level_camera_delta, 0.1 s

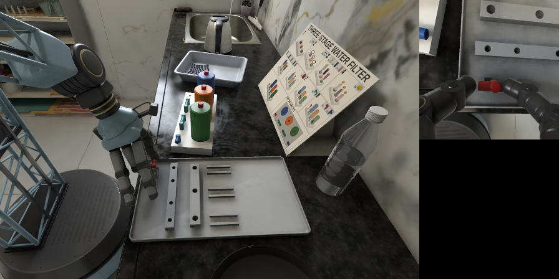R -140 470 398, 42 90 -6, 5 -9 -99, 31, tips 0 -29 176, 30 124 157, 0 26 178, -30 122 160. Base. Camera 516, 2 69 72, 100 -3 0

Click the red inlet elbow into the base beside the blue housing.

R500500500500500500481t500504500i500501500m500495500r500503497 B500500500
